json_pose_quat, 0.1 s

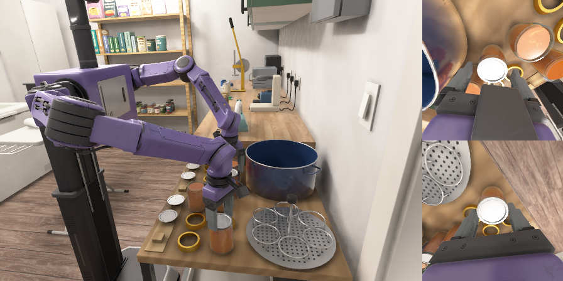R 541 -277 107, 0 0 -100, -52 -85 1, 66. L 551 14 109, 0 0 -100, -88 -48 0, 86. Base. Camera 612 -862 586, -14 92 -36, 99 13 -5
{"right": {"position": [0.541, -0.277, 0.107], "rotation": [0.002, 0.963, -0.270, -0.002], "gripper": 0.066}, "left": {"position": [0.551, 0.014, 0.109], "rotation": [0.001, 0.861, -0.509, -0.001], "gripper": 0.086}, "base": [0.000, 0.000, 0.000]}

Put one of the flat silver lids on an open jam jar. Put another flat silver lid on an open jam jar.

{"right": {"position": [0.539, -0.277, 0.108], "rotation": [0.002, 0.965, -0.261, -0.002], "gripper": 0.086}, "left": {"position": [0.549, 0.013, 0.111], "rotation": [0.001, 0.865, -0.501, -0.001]}}
